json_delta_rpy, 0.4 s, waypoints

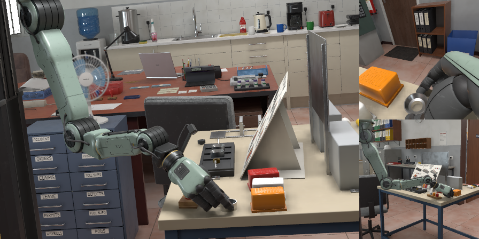R 629 -420 21, 67 12 -73, 17 -99 -1, 23, tips 20 26 148, 20 84 150, 8 52 83, -13 48 74. Base. Camera 656 -1916 557, -8 98 -20, 99 7 -9

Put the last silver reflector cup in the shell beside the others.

{"arm": {"position": {"x": -2.7, "y": 24.6, "z": 53.6}, "rotation": {"roll": 0.0, "pitch": -0.1, "yaw": 0.7}, "grip": 0.07, "thumb": {"thumb_x": 1.0, "thumb_y": 18.0, "thumb_z": -3.2}, "index": {"index_x": 2.2, "index_y": -17.3, "index_z": -4.1}, "middle": {"middle_x": 0.0, "middle_y": 0.0, "middle_z": -5.3}, "ring": {"ring_x": 0.0, "ring_y": 1.0, "ring_z": -4.1}}, "base": {"forward": 0.3, "left": 0.0, "turn_left": 0.0}}
